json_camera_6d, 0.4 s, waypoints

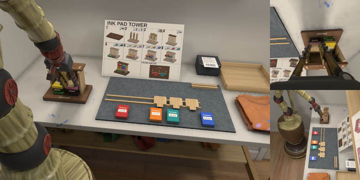R -289 -35 1002, 3 49 87, -99 -9 8, 35. Base. Camera 662, 3 -81 -58
{"arm": {"position": [-0.289, -0.035, 1.002], "rotation": [-0.112, 0.870, -0.480, -0.993, -0.086, 0.077], "gripper": 0.035}, "base": [0.000, 0.000, 0.000]}

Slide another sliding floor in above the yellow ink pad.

{"arm": {"position": [-0.283, -0.017, 0.962], "rotation": [-0.109, 0.873, -0.476, -0.993, -0.080, 0.081], "gripper": 0.039}, "base": [0.000, 0.000, 0.000]}
